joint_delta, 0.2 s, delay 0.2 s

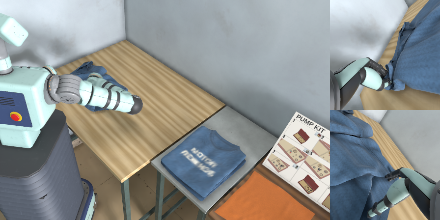R joints 27 59 -46 123 50 -105 122, 425 -277 22, 1 0 -100, 88 -47 1, 81, tips 13 -10 103, 18 88 105, 3 89 105. L joints 56 26 -70 102 53 -124 142, 477 52 31, 13 5 -99, -93 -34 -14, 0, tips 14 -34 103, 18 -46 105, 4 -46 104. Torso joints 259. Base. Camera -831 -698 1174, 72 5 -69, 12 -99 5

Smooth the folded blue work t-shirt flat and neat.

R496495495493488509498500t500500500i500501500m500500500 Lt501484493i499512495m500504498 B500500500
